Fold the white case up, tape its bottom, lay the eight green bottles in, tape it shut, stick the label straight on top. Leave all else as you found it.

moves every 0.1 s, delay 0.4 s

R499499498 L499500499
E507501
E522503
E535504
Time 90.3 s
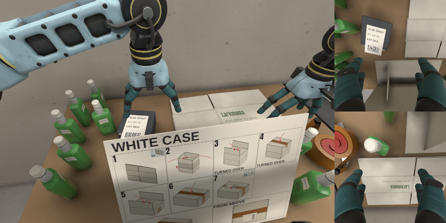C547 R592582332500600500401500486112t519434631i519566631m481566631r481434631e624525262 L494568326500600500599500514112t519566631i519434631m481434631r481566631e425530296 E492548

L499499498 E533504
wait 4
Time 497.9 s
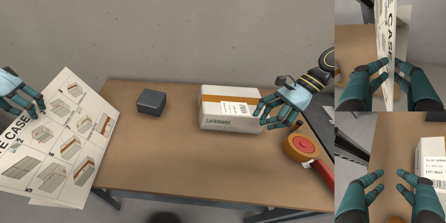C548 R589596332448584483491515598026t519479631i519521631m481521631r481479631e626563265 L403583331521598499403521508002t519507631i519489632m481488631r481508631e378549259 E500549

R501500499501499499500 L516489498i500530480m500528482r500472480
L528484497i500530481
L539480495
L546481494
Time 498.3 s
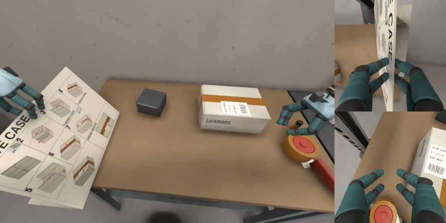C548 R604599329451586487474500597026t519479631i519521631m481521631r481479631e628561260 L403583331521598499403521508000t519505630i519492630m481492630r481506630e378549260 E500549

L548482494
L542480495e508494519
L533474496
L519461497t500482490i500531480m500529482r500474482
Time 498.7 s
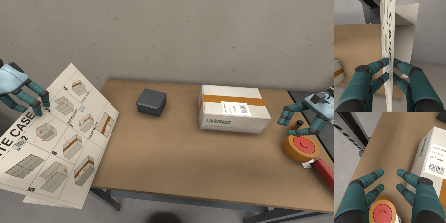C548 R604599329452587487474499596026t519479631i519521631m481521631r481479631e628561260 L413578331521598499403521508000t519505630i519492630m481492630r481505630e380549263 E500549

L512451497500502499500
L526459494500511500500e513485523
L547476490500521500500e517483527
L566488486500529500500e521479529
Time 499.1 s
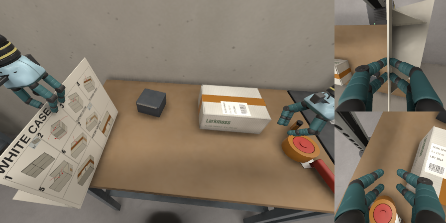C548 R604600329452587487474500596026t519479631i519521631m481521631r481479631e628561260 L427571329520598499402520508000t519504629i519491631m481492630r481504629e382547269 E500549

L574491485500531500500e526478532
L576489483500531500500e532475534
L576488483500530499500e538473534
L575488483500529499500e544472533
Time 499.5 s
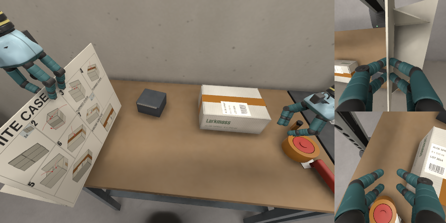C548 R605600329452587487474500596026t519479631i519521631m481521631r481479631e628561260 L435559328520598497404520519000t519504629i519491631m481491630r481504629e386543275 E500549

L575488483500529499500e550475533
L575490483500529499500t500483490i500532479m500530481r500474483e556479532
L576492483500530499500e561477527
L576496483500531499500e565480522
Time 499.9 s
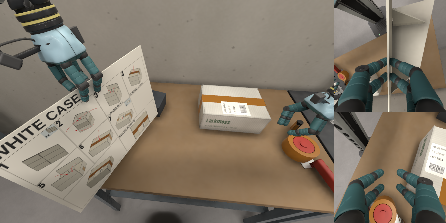C548 R604600329452587487474500596026t519479631i519521631m481521631r481479631e628561260 L464555322516598489419520555000t519504629i519491631m481491630r481504629e400531289 E500549

L575500483500533499500e569486519
L571508484500535499500e569496516
L564518485500536498500
L552531488500537498500
